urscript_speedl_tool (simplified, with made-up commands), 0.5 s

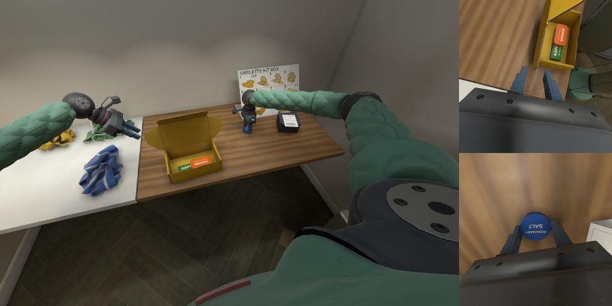R 112 700 859, 0 100 0, -34 0 94, 56. L -396 502 582, 57 79 23, 34 2 -94, 34. Camera 716, 0 73 68, 100 0 0

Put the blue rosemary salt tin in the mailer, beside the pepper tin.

right: speedl(in_tool([-0.001, 0.001, -0.106, 0.00, 0.00, 0.00]), a=5)
right: rq_move(144)
left: speedl(in_tool([0.000, 0.000, 0.000, 0.00, 0.00, 0.00]), a=5)
left: rq_move(177)
